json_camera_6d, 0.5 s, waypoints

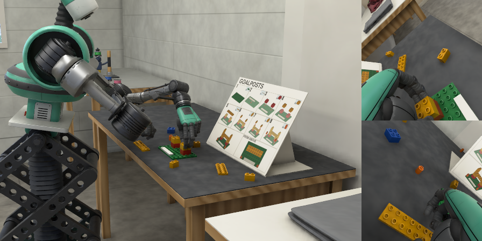R -155 82 1740, 0 98 21, 93 -8 36, 25, tips 17 19 106, 17 75 108, 6 44 74, -10 40 66, -21 39 60. L 17 85 1626, 1 98 21, -35 -19 91, 26, tips 15 -26 124, 23 -67 125, 6 -67 124, -10 -42 56, -22 -42 51. Base. Camera 499, 0 -97 -23
{"right": {"position": [-0.155, 0.082, 1.740], "rotation": [-0.368, -0.198, 0.909, 0.930, -0.079, 0.359], "gripper": 0.025, "thumb": [0.017, 0.019, 0.106], "index": [0.017, 0.075, 0.108], "middle": [0.006, 0.044, 0.074], "ring": [-0.010, 0.040, 0.066], "little": [-0.021, 0.039, 0.060]}, "left": {"position": [0.017, 0.085, 1.626], "rotation": [-0.935, 0.081, -0.345, -0.354, -0.194, 0.915], "gripper": 0.026, "thumb": [0.015, -0.026, 0.124], "index": [0.023, -0.067, 0.125], "middle": [0.006, -0.067, 0.124], "ring": [-0.010, -0.042, 0.056], "little": [-0.022, -0.042, 0.051]}, "base": [0.000, 0.000, 0.000]}

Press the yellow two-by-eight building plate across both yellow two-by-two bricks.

{"right": {"position": [-0.156, 0.096, 1.743], "rotation": [-0.368, -0.206, 0.907, 0.930, -0.082, 0.358], "gripper": 0.025, "thumb": [0.017, 0.019, 0.106], "index": [0.016, 0.074, 0.108], "middle": [0.006, 0.044, 0.074], "ring": [-0.010, 0.040, 0.066], "little": [-0.021, 0.039, 0.060]}, "left": {"position": [0.016, 0.087, 1.627], "rotation": [-0.935, 0.078, -0.345, -0.354, -0.196, 0.915], "gripper": 0.010, "thumb": [0.017, -0.055, 0.114], "index": [0.022, -0.054, 0.121], "middle": [0.005, -0.053, 0.119], "ring": [-0.010, -0.043, 0.056], "little": [-0.021, -0.041, 0.052]}, "base": [0.000, 0.000, 0.000]}
